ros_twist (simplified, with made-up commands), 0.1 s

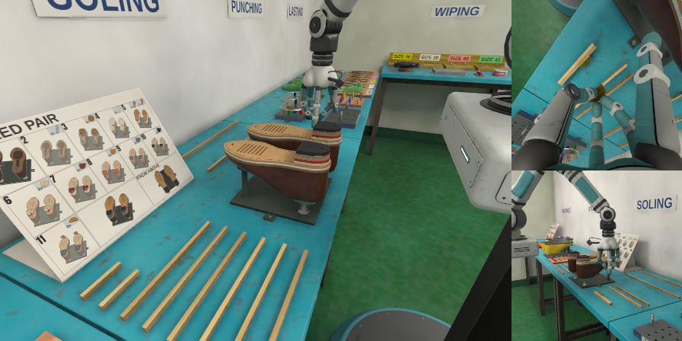R 462 -279 946, 0 0 -100, 99 -15 0, 11, tips 0 -12 146, 96 -31 142, 8 11 146, -9 13 145, -90 -29 145. Base. Camera 293 574 1209, 36 -80 -48, -92 -40 -1

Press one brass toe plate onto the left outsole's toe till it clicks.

twist: {linear: {x: 0.120, y: 0.155, z: 0.111}, angular: {x: 0.05, y: -0.04, z: 0.11}}
gripper: {position: 0.000}
thumb: {thumb_x: 0.000, thumb_y: 0.000, thumb_z: 0.000}
index: {index_x: 0.000, index_y: 0.000, index_z: 0.000}
middle: {middle_x: 0.000, middle_y: 0.000, middle_z: 0.000}
ring: {ring_x: 0.000, ring_y: 0.000, ring_z: 0.000}
little: {little_x: 0.000, little_y: 0.000, little_z: 0.000}
cmd_vel: {linear: {x: 0.000, y: 0.000}, angular: {z: 0.00}}
